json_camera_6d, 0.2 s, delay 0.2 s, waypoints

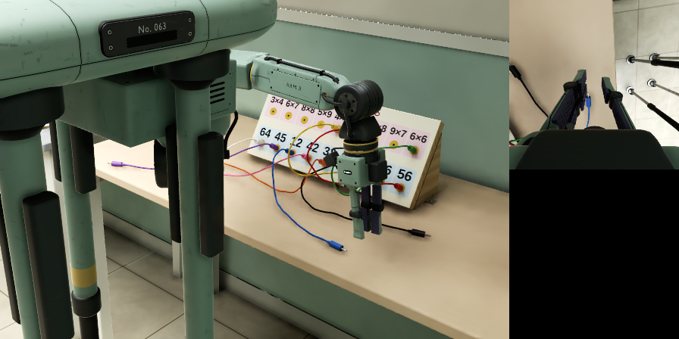R 213 110 1119, 10 96 27, -73 26 -63, 26. Base. Camera 636, 3 -92 -40
{"arm": {"position": [0.213, 0.110, 1.119], "rotation": [0.676, 0.136, -0.724, -0.730, 0.255, -0.634], "gripper": 0.026}, "base": [0.000, 0.000, 0.000]}

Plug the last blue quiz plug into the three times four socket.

{"arm": {"position": [0.213, 0.110, 1.119], "rotation": [0.677, 0.134, -0.724, -0.729, 0.256, -0.635], "gripper": 0.026}, "base": [0.003, 0.011, 0.000]}
